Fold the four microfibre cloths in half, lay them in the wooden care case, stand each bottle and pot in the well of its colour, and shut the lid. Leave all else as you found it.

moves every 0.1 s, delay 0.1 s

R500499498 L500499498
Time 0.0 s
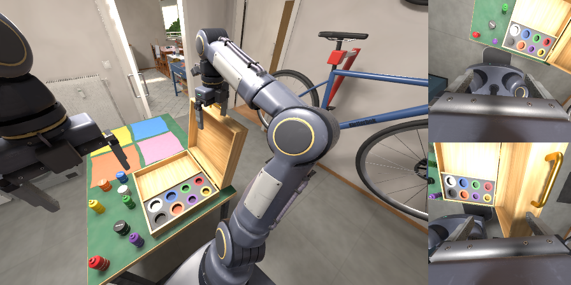C541 R503568361500600500568500573110e542535298 L445559289501600500568500573110e444531217 E453541

E509501
E530502
E562504
E594506
E623507
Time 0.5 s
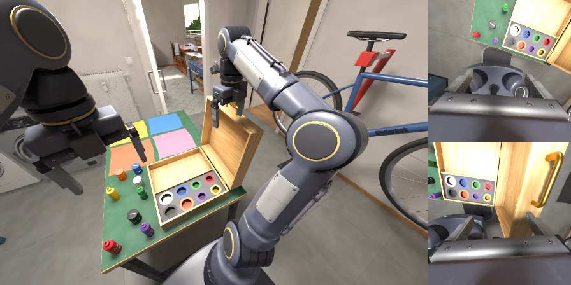C542 R531568358500600499582500557110e556534289 L459559300501600499582500557110e443531230 E465542

E641508
E648509
E642509
E623508
E594506
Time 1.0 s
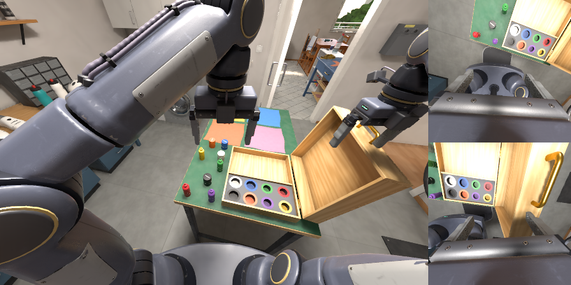C544 R612567306500600500599500486110e583533238 L520558312500600499599500486110e461530271 E508544

L499500499 E560503
hold
hold
hold
hold
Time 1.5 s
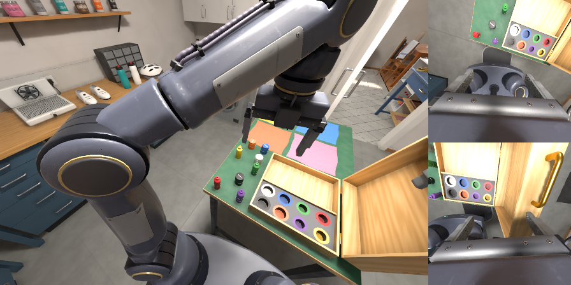C545 R626567282500600500594500466110e583533221 L537558307500600499594500466110e470530279 E520545

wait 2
R499499499
R499496499e500496500 L499496499e500496500
R499489499e500489500 L499489499e500489500
R498480499e500482500 L498481499e500482500
R498475499e501479501 L498475499e501479500
R499473499e502479501 L498473499e502479500
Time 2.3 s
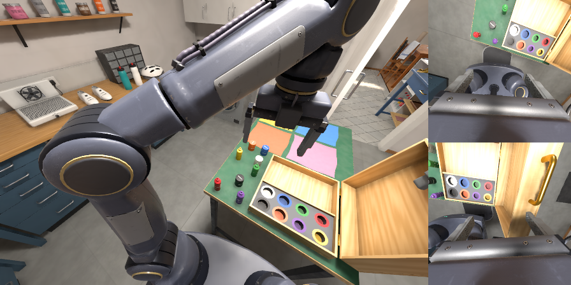C545 R626566282500600500594500466110e583532221 L537557307500600499594500466110e471529279 E520545

R499474499e501479501 L499474499e502479500
R498478500e500479500 L499479499e500479500
R499480499e500479500 L499480499e499479500
R499482499e499478499 L498482499e498479500
R498488499e498482498 L498489499e496483500
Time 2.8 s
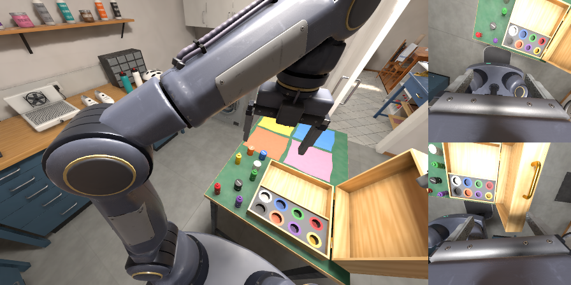C545 R626565282500600500594500466110e584532221 L537556306500600499594500466110e471529279 E520545

R498496500
hold
R499499499 L499499500
hold
hold
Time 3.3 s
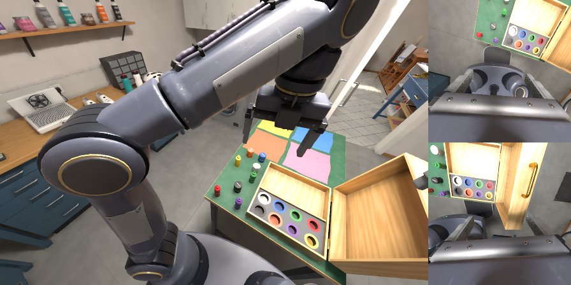C545 R626567282500600500594500466110e583533221 L537558307500600499594500466110e470530279 E520545

B500503499
B498511494
B497524488
B495536482
B495546478
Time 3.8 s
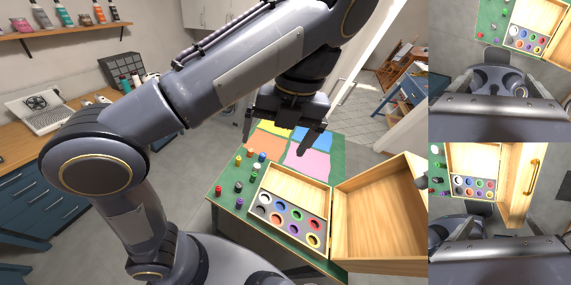C545 R625567282499600500594501466110e580533221 L536558307500600499594500466110e466530280 E520545

B494555474
B493561471
B493563469
B493563469
B493560471
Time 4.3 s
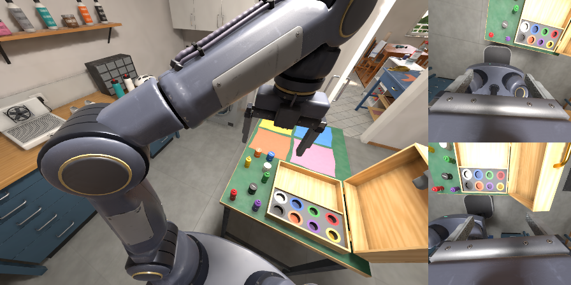C545 R626567282500600500594500466110e580533221 L537558307500600499594500466110e468530281 E520545

B494556473
B495549476
B495539481
B496528486
B498516492
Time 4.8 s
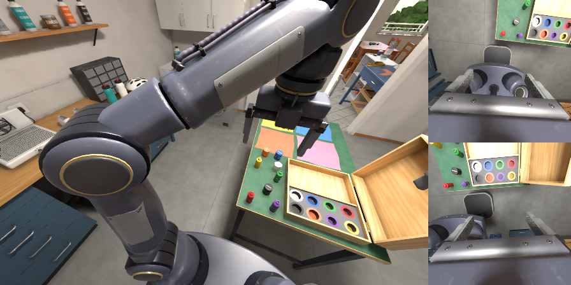C545 R626567282500600500594500466110e583533220 L537558307500600499594500466110e470530280 E520545

B499506496
B500503494
B500507488
B500513481
B500517474
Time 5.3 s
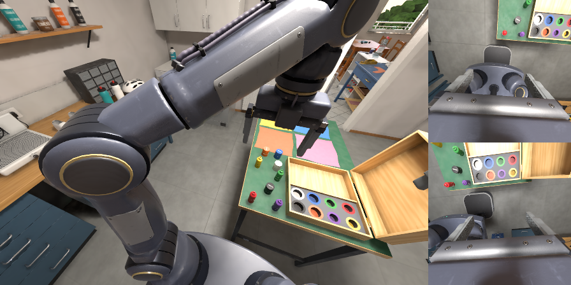C545 R626567282499600500594501466110e581533221 L537558307500600499594500466110e469530280 E520545

B501521467
B501526461
B501529455
B502532449
B502535444
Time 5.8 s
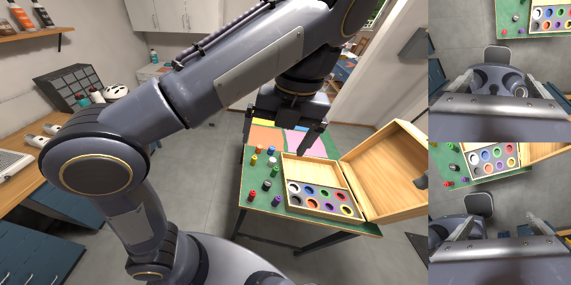C545 R626567282500600500594500466110e581533220 L537558307500600499594500466110e469530281 E520545

B502540439
B502543434
B503545431
B503547426
B504550421
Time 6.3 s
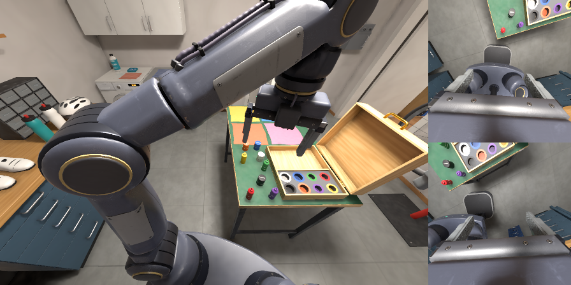C545 R626567282499600500594500466110e580533220 L537558307500600499594500466110e469530282 E520545

B504550421
B504553417
B504553418
B504554417
B504553417
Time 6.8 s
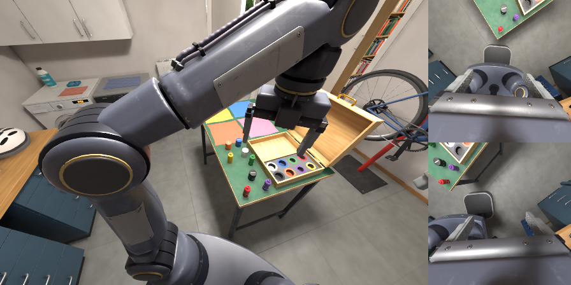C545 R626567282500600500594500466110e580533220 L537558307500600499594500466110e469530282 E520545

B504553416
B504553417
B504554416
B504552419
B504550421
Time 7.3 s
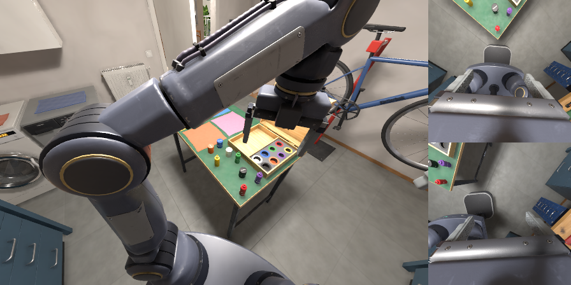C545 R626567282499600500594500466110e580533220 L537558307500600499594500466110e469530282 E520545

B503548425
B503546429
B503543433
B503540437
B502536443
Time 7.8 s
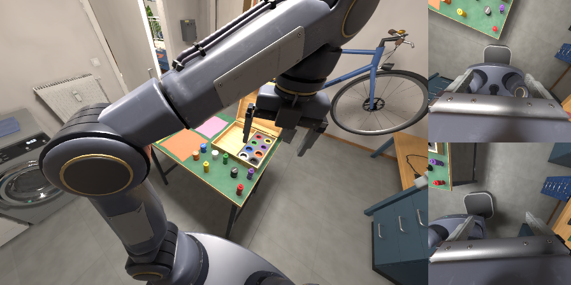C545 R626567282500600500594500466110e581533220 L537558307500600499594500466110e470530281 E520545

B501533448
B501530453
B501526460
B501523465
B500518471
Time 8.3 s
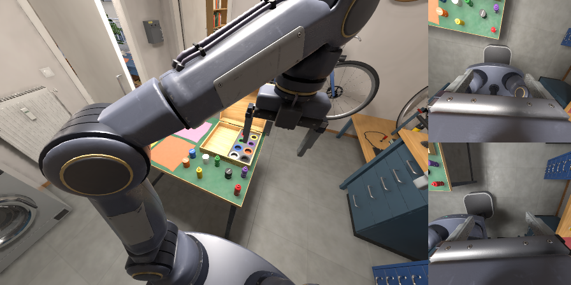C545 R626567282500600500594500466110e582533220 L537558307500600499594500466110e470530280 E520545

B500514478
B500509486
B500505493
hold
hold
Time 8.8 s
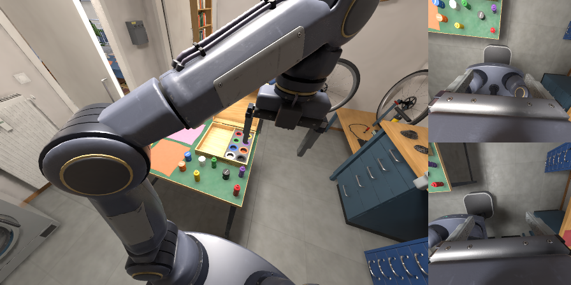C545 R626567282500600500594500466110e584533221 L537558307500600499594500466110e471530279 E520545

hold
hold
hold
B501503498
B502511492
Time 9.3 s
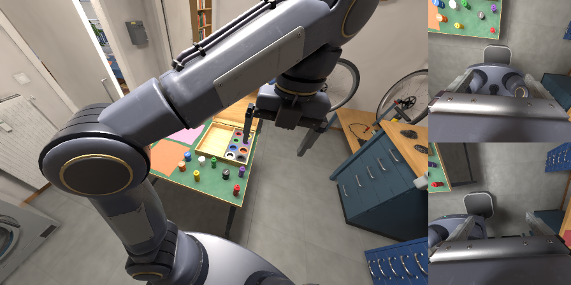C545 R626567282499600500594500466110e583533221 L537558307500600499594500466110e470530280 E520545

B504522483
B507533475
B510543467
B512551461
B514556457
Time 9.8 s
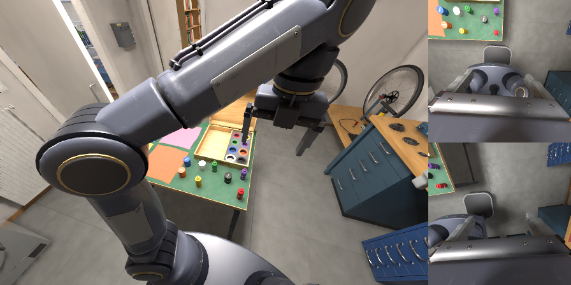C545 R625567282500600500594500466110e583533221 L536557307500600499594500466110e470530280 E520545

B515561453
B516563451
B515563451
B515561452
B514557456
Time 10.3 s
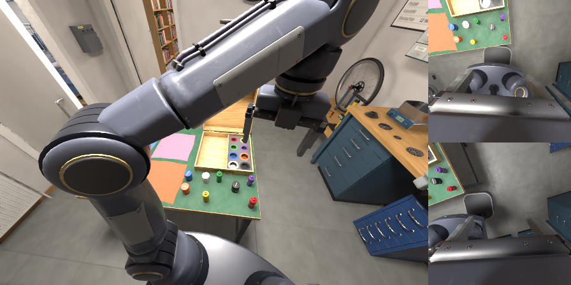C545 R626567282500600500594500466110e584533221 L537558307500600499594500466110e471530279 E520545

B512551461
B509541469
B507530477
B504520485
B502509493
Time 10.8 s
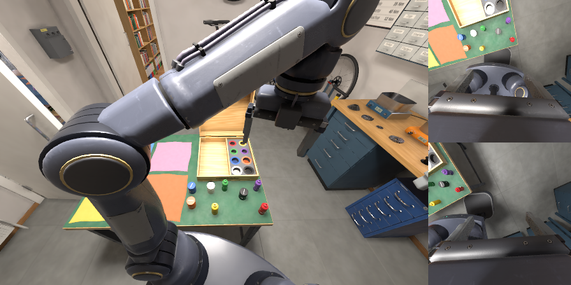C545 R626567281500600500594500466110e584533220 L537558307500600499594500466110e471530279 E520545

hold
hold
hold
hold
hold
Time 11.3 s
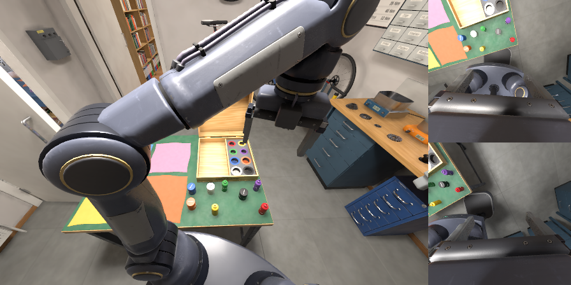C545 R626567282500600500594500466110e583533221 L537558307500600499594500466110e470530279 E520545

hold
hold
R492501503500498500460 L494501502500498500460
R485503507500496500460 L488503506500496500460
R478504510500494500460 L483506510500494500460
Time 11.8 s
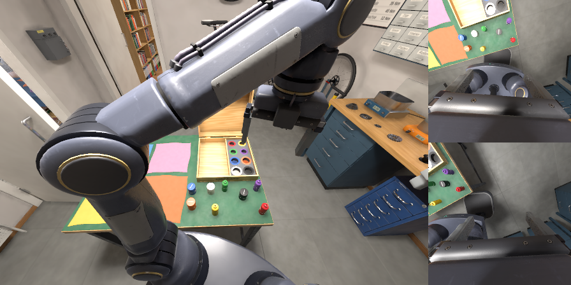C545 R623568283499600500595500468110e583533221 L535558308500600499595500468110e468530280 E520545

R474505512500493500500 L480507512500493500500
R471506515500493500460 L478508514500493500462
R467508518501491500470 L475509515501491500500
R463510519501490500500 L472511517501490500500
R460512520500489500500 L469513518500489500500
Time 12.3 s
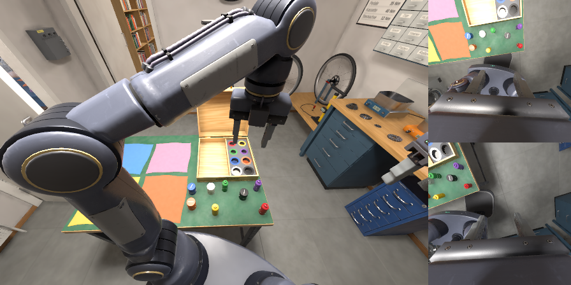C545 R607572292500600500599500484060e583533220 L523563316500600500599500483059e458530280 E520545

R458513522500488500500 L467515519500488500500
R456515522500487500500 L466516519500487500500
R456515521500487500500 L466517519500487500500
R456516521500487501500 L466518518501487500500
R456516521501487501500 L466518517501487500500
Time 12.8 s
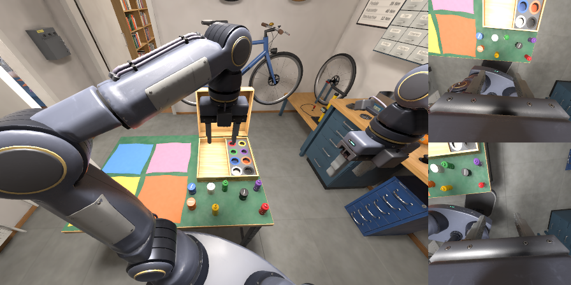C545 R584580304500600499600500507060e589534227 L505573327500600499600500507059e446531279 E520545

R457517519501487500500 L467518515500487500500
R458517517500487500500 L468519514500487500500
R459518517500487501500 L468519513500487500500
R458519517501487501500 L468520512501487500500
R458519516501487500500e505508536 L468521511501487500500
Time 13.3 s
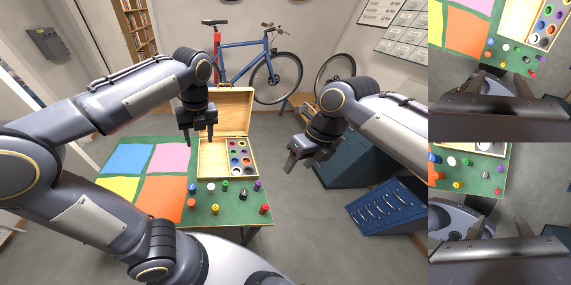C545 R561591314500600500595500532060e593537243 L488584335500600499595500532059e436534277 E520545

R460518513500487500500 L469521509500487500500
R460520513500487500500 L469521508500487500500
R460520512501487500500 L469522507501487500500
R461520510501487501500 L470522505501487500500
R461521509500487501500 L470523503500487501500
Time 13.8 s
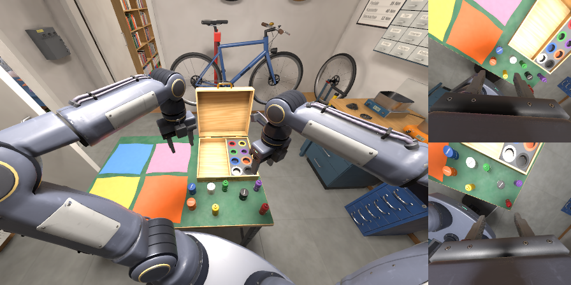C545 R540601322500600500584500554060e591541263 L471596340501600500584499554059e429536273 E520545

R462521508500487500500 L470523501500487500500
R463521507501487500500 L471523500500488500500e488505493
R463522505501488501500 L471523498500488500500
R464523505500488501500e483514531 L472524498500488500500
R464523505500488500500e480516531 L471525498500487501500
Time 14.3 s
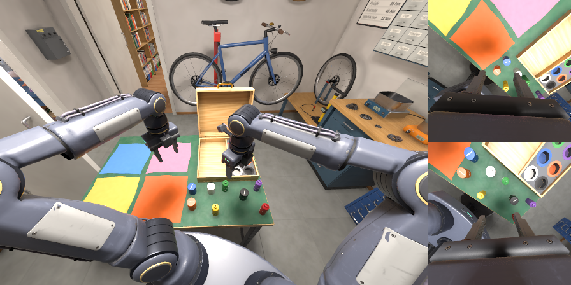C545 R520614326500600500569500572060e583547280 L456609340501600500569500572059e424539269 E520545

R464524504500487500500 L472526498501487501500
R465525504501488500500 L473527497501488500500
R465526504501488501500 L472528496500488500500
R466526504500488501500 L473528496500488500500
R466528504500487500500 L473530496500488500500
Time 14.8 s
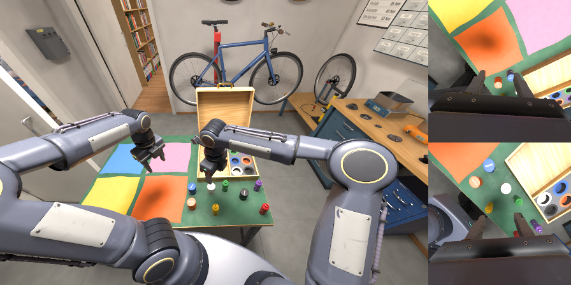C545 R500628329500600500551500586060e569556294 L440625339501600500550500586059e425538267 E520545

R466528503500487500500 L473530496500488500500
R466528502501488501500 L474531495500488500500
R467530502501488501500e471524518 L474532495500488500500
R467531502501488500500 L474533494500488501500
R468531502500488500500 L475532494500488501500
